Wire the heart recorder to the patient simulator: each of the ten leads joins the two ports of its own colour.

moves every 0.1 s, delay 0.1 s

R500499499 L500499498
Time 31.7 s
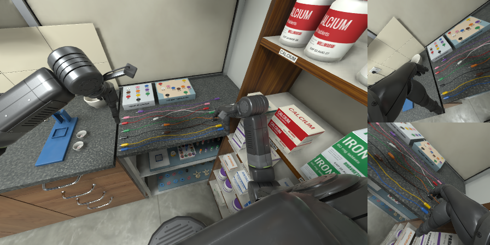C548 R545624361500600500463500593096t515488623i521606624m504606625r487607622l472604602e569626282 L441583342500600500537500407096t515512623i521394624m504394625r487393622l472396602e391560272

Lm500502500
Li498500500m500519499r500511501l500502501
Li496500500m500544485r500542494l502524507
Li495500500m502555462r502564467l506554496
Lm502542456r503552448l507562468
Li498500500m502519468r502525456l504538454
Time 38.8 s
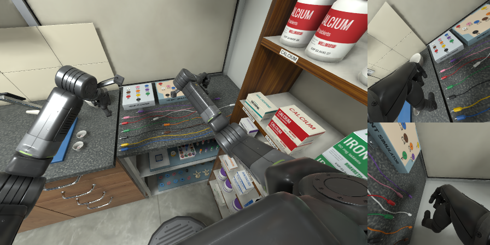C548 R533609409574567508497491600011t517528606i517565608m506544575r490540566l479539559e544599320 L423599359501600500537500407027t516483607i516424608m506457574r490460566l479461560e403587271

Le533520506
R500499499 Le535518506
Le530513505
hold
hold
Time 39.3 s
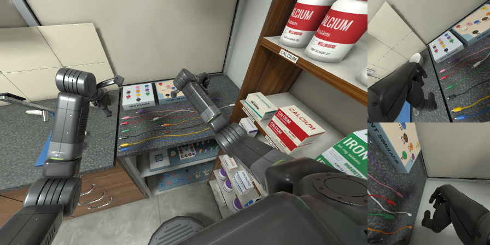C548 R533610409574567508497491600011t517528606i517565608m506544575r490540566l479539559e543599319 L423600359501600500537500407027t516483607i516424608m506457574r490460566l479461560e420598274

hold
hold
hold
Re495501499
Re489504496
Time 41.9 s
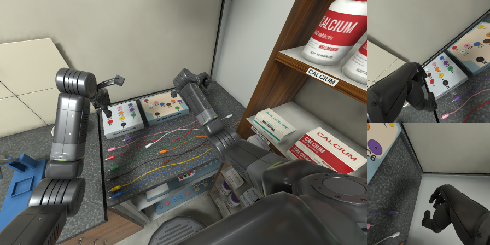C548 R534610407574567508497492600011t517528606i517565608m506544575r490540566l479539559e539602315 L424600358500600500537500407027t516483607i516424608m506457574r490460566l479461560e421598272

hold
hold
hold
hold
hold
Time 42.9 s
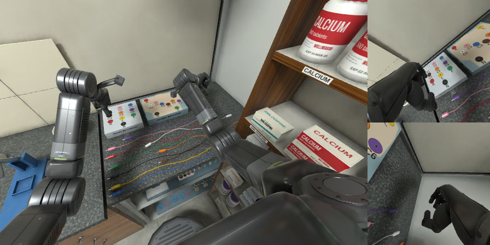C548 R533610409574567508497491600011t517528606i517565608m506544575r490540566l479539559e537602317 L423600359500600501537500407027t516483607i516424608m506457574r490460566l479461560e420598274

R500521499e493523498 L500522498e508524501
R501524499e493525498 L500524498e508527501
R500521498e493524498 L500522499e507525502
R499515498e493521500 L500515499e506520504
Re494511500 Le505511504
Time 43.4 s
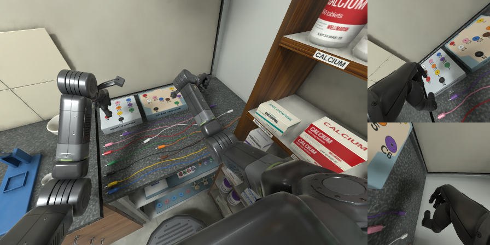C548 R534611408574567508497492600011t517528606i517565608m506544575r490540566l479539559e535603315 L423601358500600500537500407027t516483607i516424608m506457574r490460566l479461560e424600274

R500499499
hold
hold
hold
R501500499 L500500499500502503500
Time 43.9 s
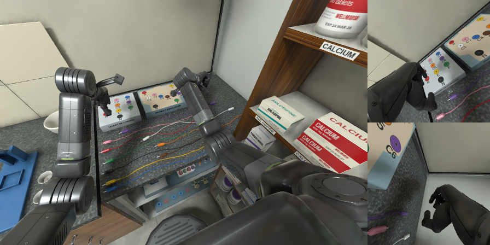C549 R534609408574567508497491600011t517528606i517565608m506544575r490540566l479539559e533603314 L423599358500600501537500407027t516483607i516424608m506457574r490460566l479461560e426600274

R502501498e506500502 L501502498501506506500e491501496
R504503498e510501502 L502505496501509510500e483502492
R505505497e511502501 L502508495501512513500e477502489
R506507497e511503500 L502510494501513514500e475501487
R507509497e511503500 L501512493501514514500e476501486
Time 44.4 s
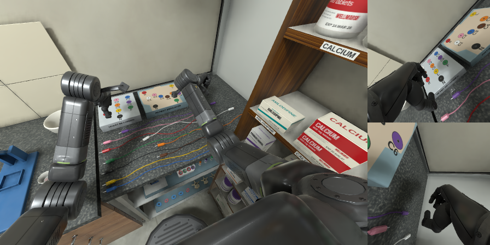C549 R535611407574567508497491600011t517528606i517565608m506544575r490540566l479539559e537604314 L424602357487599502526505404027t516483607i516424608m506457574r490460566l479461560e420601271

R508511497e514503500 L501514493501514513500e481504486
R509512496e516503500 L501515493500514513500
R509513496499500500500e514504499 L502516493500513514500
R509514496 L502517493501513514500
R509514497 L502519493501513514500
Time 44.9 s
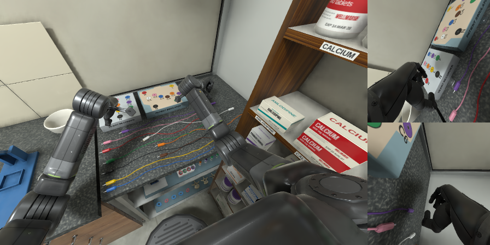C549 R539617406574567508497492600011t517528606i517565608m506544575r490540566l479539559e544606314 L423609355464593509500509400027t516483607i516424608m506457574r490460566l479461560e411603264

R508513497 L501520493501513514500
R506511498500499500500 L503521493502513514500
R505511498499499499500 L504523494502512515500
R504508499 L507523495503510516500
R503507499 L509522497504508516500
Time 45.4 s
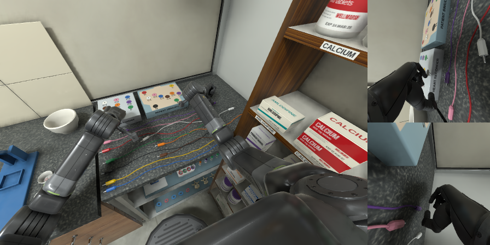C549 R543624405574567508496493600011t517528606i517565608m506544575r490540566l479539559e547609311 L424619352445581521475509404027t516483607i516424608m506457574r490460566l479461560e406607255

R501505499 L508518498504506513500
R500503499 L506512498502504509500
R500501499 L502505498501502505500
L501501499
hold
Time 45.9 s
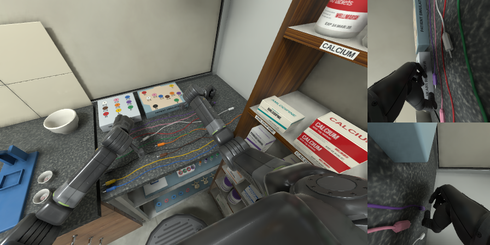C549 R543627405574567508496493600011t517528606i517565608m506544575r490540566l479539559e547609311 L427627352433567531464507407027t516483607i516424608m506457574r490460566l479461560e407610252

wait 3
L499499499
hold
hold
L499499499
hold
hold
R502505496 L502505499
R503511494t500503500i500497500 L503511499
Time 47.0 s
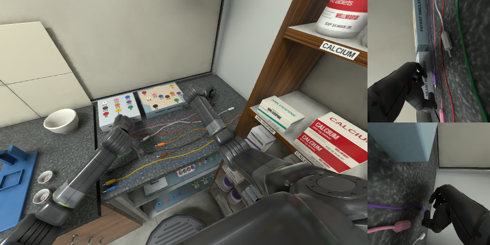C549 R544627405574567508496493600011t517528606i517565608m506544575r490540566l479539559e548609311 L426627352432567531464507407027t516483607i516424608m506457574r490460566l479461560e407610252

R503513495t500505500i500495500 L503514499
R501509497i501495500 L502511498500499500500
R500506498i501495500 L504506493500494500500
Ri500495500 L508501489500488500500t500499500
Rt501502500i500499500 L510500489500484500500t502499500i500501500
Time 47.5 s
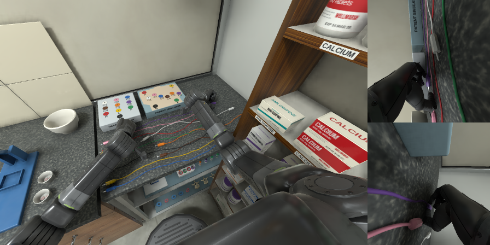C548 R545632404574567508496493600004t516533606i518560608m506543575r490540566l479539559e549612309 L428632351431567529467507406027t515482607i516424608m506457574r490460566l479461560e409613251

Rt501499500i500498499 L509500492500484500500t502497500i500503500
Rt502503498i501495497m500500497r500500498l500501498 L508500495500484500500t502499500i500502500r500500499
Rt502506497i502492496r500500497l500500497 L507500497500484500500t502496500i501504499m500500498r500500498l500500498e522500514
Rt502507497i502492496m500500497 L507500498500484500500t502493499i501507498m500500497r500500497l501500497e522498516
Rt501508497i501491496m500500497r500500497l501500497 L505500499500485500500m500500497r500500497
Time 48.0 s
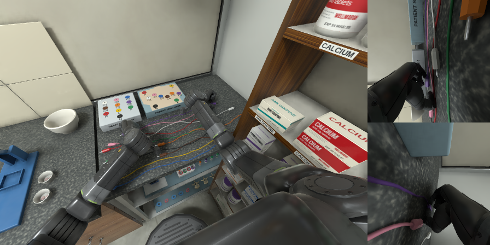C548 R545632404574567508496493600002t517534605i519558607m506543572r490540564l479539558e548612309 L431632347426567509494507400023t515480606i517426608m506457574r490460566l479461559e421615256

Ri501491496m500500497r500500497 L501499501500490500500t503493498i501506498m500500497r500500497l501499497
Rm500500497l501501498 L496499504t502495499m500500497r500500497
Ri502490495m500500497r500500497l500500498 L493499505t502494499i500505499m500500497r500500497l500500498
L493500505t502494499i501505499m500500497r500500497l500500498
Rm500500497r500501497l500500498 Lt502501502i500500503m500500505r500500505l500501505
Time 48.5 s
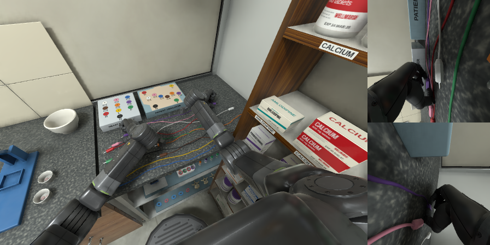C548 R544632404574567508496493600001t517534606i518558608m506544568r490540561l479540554e548611309 L431632348426567498509506401010t516471604i518435605m506457569r490460561l479460555e426614261

Lt501502501i499499502l500501505
Rm500500497r500501498l500501498 Lt501498500i500503500m500500503r500499502l500500502
Lt501493498i501508497m500500497r500500497l501500497
Lt502492498r500500497l501499497
Rm500501499r499501499l500501499 Lt502493498i501507498m500500497r500500497l501499498
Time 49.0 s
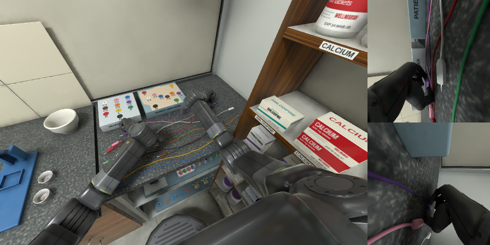C548 R544632404574567508496493600001t517534606i518558608m506544564r490541557l479540552e548611309 L431632349426567498509506401004t516468605i518439606m506457571r490460563l479461557e426613261

Lt502493498m500500497r500500497l500499498
Lm500500497l500500498
Rr500502499l500501500 Lt502493497i501507498m500500497r500499497l500500498
L499500499t501492497m500500497l500499498
Li501508497r500499498l500499498
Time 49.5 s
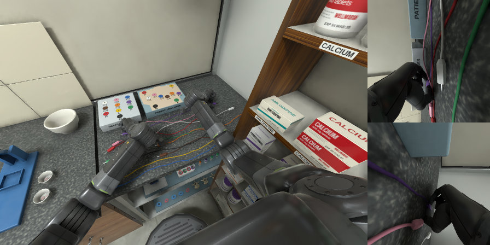C548 R544632404574567508496493600002t517534606i518558608m506545563r490542556l478541551e548611309 L431632349426567498508507401001t517465605i518441606m506457566r490460559l479460554e426613261

Lm500499498r500499498
hold
hold
Lt502491496i501508496m500499499r499499499l500499499
R500499499 L499499499
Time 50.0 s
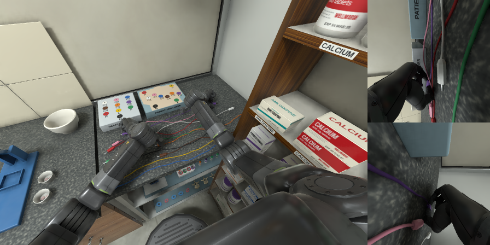C548 R544632404574567508496493600002t517534606i518558608m506545563r490543556l478542551e548611309 L431632349426567498508507401001t516465606i518441607m506456564r490459557l478459552e426613261

R498492497500501502500 L499490499501499498500
R494482496500502505500 L500479500503498495500
R485470494500504510500t500505498i501493496 L500468503505497490500
R477465492500505514500t500502499i501495497e489488511 L499464506506496487500
R472465493501506516500e492484515 L498465510507495485500
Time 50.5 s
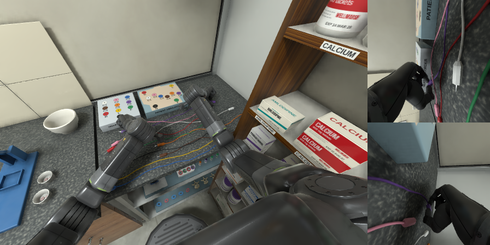C549 R542627403569572506499493600002t517534606i518558608m506545563r490543556l478542551e546610309 L431626349431572499512509401000t517464606i519442607m506455563r490458556l478458551e426612262

R472470495501506516500e495482516 L498471512507495484500t501496499i501504500r500499500
R473474497501505517500r500499501e490485513 L497475515506495483500t499504503i499498504m500501512r500502510l501503509
R474476499502505517500e486488508 L497477516507495483500t500500503i500501504
R476479500503504517500 L496479517507494484500t500498502i500502502
R482483501503503514500 L497484513506495487500t500496501i500503500r500500503e501489510
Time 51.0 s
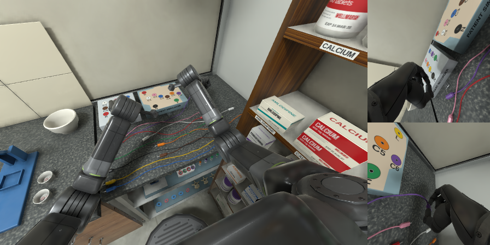C549 R527613401546589502511492599002t517534606i518558608m506545563r490543556l478542551e542603316 L431612357454589503524515404000t518461606i519446608m506457572r490460563l479461557e428607268

Lt500497498i500503498m500500499r501500500e497493506
L500498501t500498498i500503498m500500497r500500497l500500498
R500499499500500500500 L500500499r500500497l501500497
R500498499 Lm500500497r500500497
L500499499m500500497r500499498l500499498
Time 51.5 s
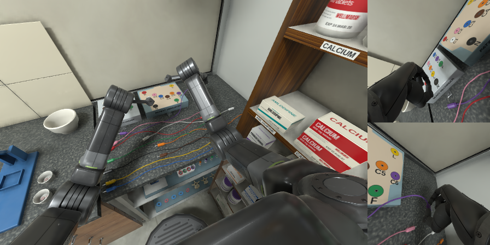C549 R522609401534594503514492599002t517534606i518558608m506545563r490542557l478542551e539602317 L431608361465593506530517406000t517459606i519448608m506456572r490460564l479461558e428604271

Lm500500497r500499498l500499498
R498497499501501502500 L499498500501499498500
R497495500502502505500 L498496502502498494500e496497502
R494493502503503510500e500498502 L498495507504497490500e492493504
R491493504505505514500e503497503 L496493512506496487500e489490505
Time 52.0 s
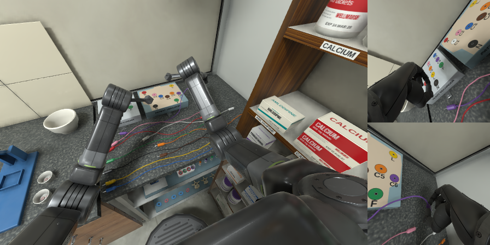C549 R521608402530595504517491598002t517534606i518558608m506545563r490542557l478542551e538602317 L431607362469595507533517407000t517459606i519448608m506456568r490459561l479460555e428604272

R488493505505506516500e505496503 L496492515507495485500e490488506
R486495505505506516500e505497503 L496491517507495484500e490488506
R485497506505506517500e505498502 L496491518507495484500e490487506
R485498506506506516500e505500501 L496492518507495484500e490488506
R487498505505505514500e504500501 L496493516506495487500e492489505
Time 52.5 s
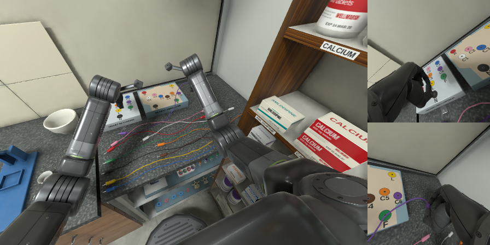C549 R513606406502599511530489595002t517534606i518558608m506545563r490542557l478542551e540600318 L430604371494599516545517412000t517459606i519448608m506456568r490459561l479460555e423598274

R490499503504503510500e504500501 L497495511505496490500t500499499e494492503
R495499501502502506500 L498496506503498494500
R498499500
hold
Li500501499
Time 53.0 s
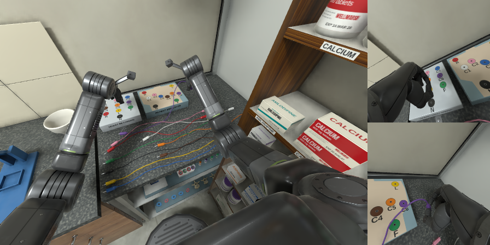C549 R509607407490598516536489593002t517534606i518558608m506545563r490542557l478542551e542601318 L429603376506597522551516415000t517460606i519448608m506456568r490459561l479460555e420595276

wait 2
R494499500501501503500e502497503 L499497504501499498500
R487499502502503506500e503496504 L498495511503498494500i501502499
R483500505503505511500e502496503 L497493517505497489500
R480502506504506515500e500499501 L497493519506496486500
R482502506505506517500e499503497 L496493520507495484500
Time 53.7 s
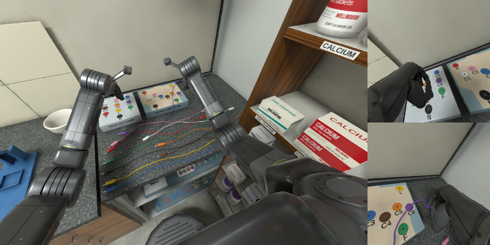C549 R504607409481596519541490591002t517534606i518558608m506545563r490542557l478542551e543600319 L429601382515595526555514418000t517460606i520448608m506456568r490459561l479460555e422593277

R485504506506506517500e501506496 L496494519507494484500
R488503507506506517500e504506496 L496495517508494484500
R489505506506506517500e503508494 L497498516508494484500
R490505505506505517500e500510492 L497500514507494484500e500497502
R491506504506505516500e502511491 L498501512507495484500e496497500
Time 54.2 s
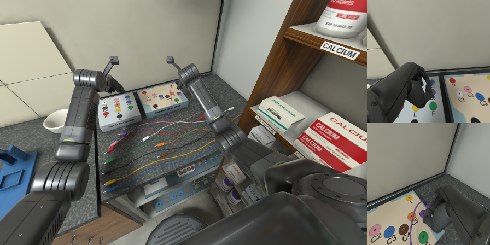C549 R496609414456584532553496585002t517534606i518558608m506545563r490542557l478542551e544602317 L428599392538583540566506425000t517460606i520448608m506456568r490459561l479460555e424591280

R493506502505504513500e505508494 L497503508506496488500e496500499
R496505500504503509500e506505496 L497504504504497492500i500502499
R498502499 L499502501502498496500
R500500499501501502500 L500500499
hold
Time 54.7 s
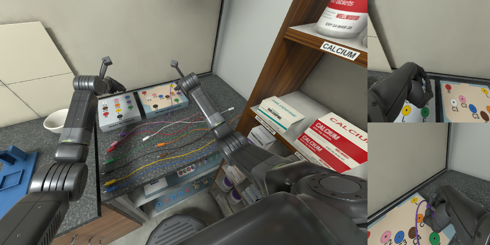C549 R493612415444573539558500582002t517534606i518558608m506545563r490542557l478542551e546606314 L428600396548573548571500429000t517460606i520448608m506456568r490459561l479460555e424591280

R500499499500500500500
hold
hold
hold
hold
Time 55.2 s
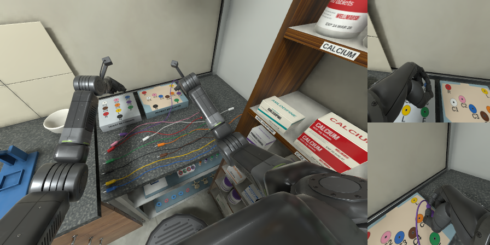C549 R493612415444573539558500582002t517534606i518558608m506545563r490542557l478542551e546606313 L428601396548573548571500429000t517460606i520448608m506456568r490459561l479460555e424591280

L500498498
hold
L500499498
hold
R500501499500500499500
R501504500500500498500
R501505500
R501505500501500499500
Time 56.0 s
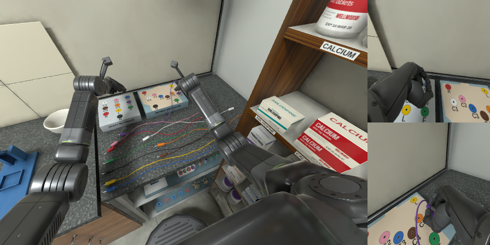C549 R493613416445574539558499582002t517534606i518558608m506545563r490542557l478542551e546606313 L428601396548573548571500429000t517460606i520448608m506456568r490459561l479460555e424591279

R500504499
R500504499
R500503499
R500503499
R500502499
